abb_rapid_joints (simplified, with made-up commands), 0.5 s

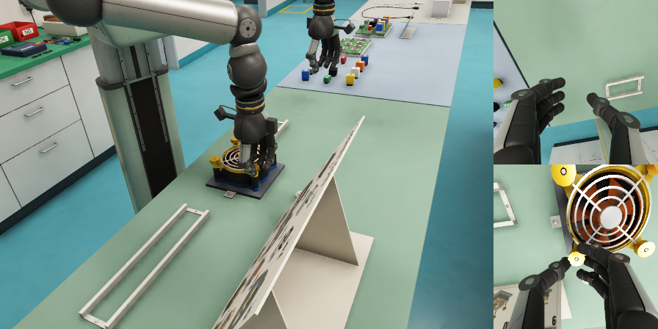R joints 93 9 -109 80 -71 7 50, 551 -17 78, -2 3 -100, -36 93 3, 16, tips 0 -16 144, 23 11 145, 0 18 147, -23 7 143. L joints 130 80 -133 129 -83 4 -128, 370 394 162, -1 -2 -100, 10 -99 2, 34, tips 0 27 145, 23 -25 147, 0 -25 147, -23 -25 146. Torso joints 752. Base. Camera 1149 -474 573, -68 49 -54, 62 78 -8
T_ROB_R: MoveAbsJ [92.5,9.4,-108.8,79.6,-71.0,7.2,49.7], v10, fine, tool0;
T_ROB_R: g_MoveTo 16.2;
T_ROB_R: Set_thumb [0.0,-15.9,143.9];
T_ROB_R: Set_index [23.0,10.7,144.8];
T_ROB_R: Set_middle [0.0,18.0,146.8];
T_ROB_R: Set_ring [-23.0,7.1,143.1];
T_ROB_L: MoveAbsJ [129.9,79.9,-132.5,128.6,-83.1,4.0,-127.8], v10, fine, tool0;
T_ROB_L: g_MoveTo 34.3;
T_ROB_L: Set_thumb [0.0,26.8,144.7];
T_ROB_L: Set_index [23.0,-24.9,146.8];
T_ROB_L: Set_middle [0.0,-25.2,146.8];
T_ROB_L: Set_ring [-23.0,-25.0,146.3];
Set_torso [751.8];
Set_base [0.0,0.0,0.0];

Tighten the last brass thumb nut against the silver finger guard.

T_ROB_R: MoveAbsJ [92.6,10.0,-108.4,81.0,-71.0,6.2,72.2], v20, fine, tool0;
T_ROB_R: g_MoveTo 1.7;
T_ROB_R: Set_thumb [0.0,0.4,136.8];
T_ROB_R: Set_index [23.0,6.2,143.2];
T_ROB_R: Set_middle [0.0,3.7,142.1];
T_ROB_R: Set_ring [-23.0,7.1,143.4];
T_ROB_L: MoveAbsJ [130.1,80.0,-132.5,128.6,-83.2,4.1,-127.8], v10, fine, tool0;
T_ROB_L: g_MoveTo 33.8;
T_ROB_L: Set_thumb [0.0,26.4,144.6];
T_ROB_L: Set_index [23.0,-24.3,146.0];
T_ROB_L: Set_middle [0.0,-25.0,146.8];
T_ROB_L: Set_ring [-23.0,-25.3,146.3];
Set_torso [750.9];
Set_base [0.1,0.1,0.0];
